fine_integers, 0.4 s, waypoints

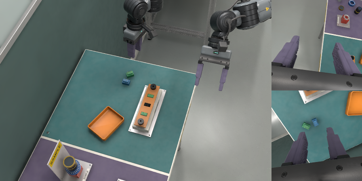R 471 -236 235, 20 -4 -98, 96 -20 20, 40. L 622 87 346, 75 1 -66, 1 -100 0, 68. Base. Camera 1252 120 1302, -48 -23 -85, -32 94 -8
47083,-23581,23495,23083,18846,1929,3994,62203,8745,34619,-28529,-143,-13000,6800,0,0,0

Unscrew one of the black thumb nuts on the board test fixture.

47759,-21852,23213,29660,8940,1173,3994,62213,8759,34618,-28536,-136,-12995,6800,1,-1,0
